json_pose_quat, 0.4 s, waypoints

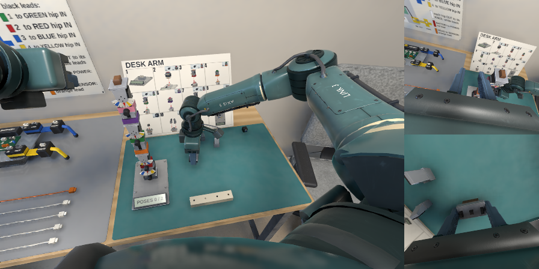R 488 -231 25, 1 -1 -100, -84 54 -1, 57. L 491 29 391, 78 -27 -57, -33 -94 -1, 30. Base. Head -30 45. Camera 100 -41 561, 61 -35 -71, -50 -87 0
{"right": {"position": [0.488, -0.231, 0.025], "rotation": [0.003, -0.482, 0.876, -0.006], "gripper": 0.057}, "left": {"position": [0.491, 0.029, 0.391], "rotation": [0.076, 0.873, -0.151, 0.458], "gripper": 0.030}, "base": [0.000, 0.000, 0.000], "head": [-0.523, 0.786]}

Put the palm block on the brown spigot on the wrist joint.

{"right": {"position": [0.488, -0.228, 0.091], "rotation": [0.004, -0.482, 0.876, -0.006], "gripper": 0.047}, "head": [-0.520, 0.786]}
